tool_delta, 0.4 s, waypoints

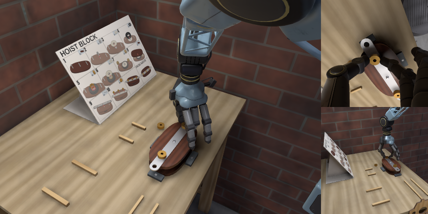R 95 612 680, 0 100 1, 43 1 -90, 23, tips 0 -24 176, 30 94 176, 0 23 178, -30 94 176. Camera 688, 1 63 78, 100 -2 0

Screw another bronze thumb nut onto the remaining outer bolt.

R500500500500499432504t500498500i500502500m500503500r500500500
